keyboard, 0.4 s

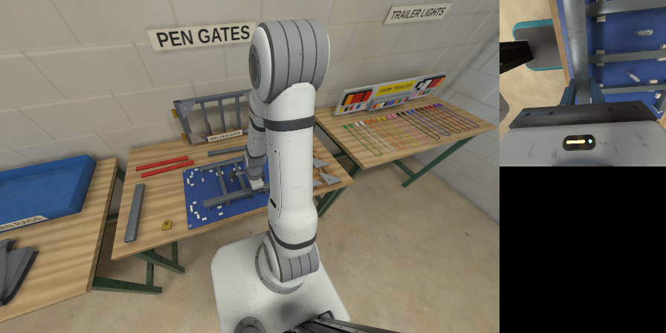R 17 666 401, 0 100 0, -31 0 95, 25. Base. Camera 776, 0 78 63, 100 0 0

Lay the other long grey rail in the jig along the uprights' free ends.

> d1 f38 s1 x25
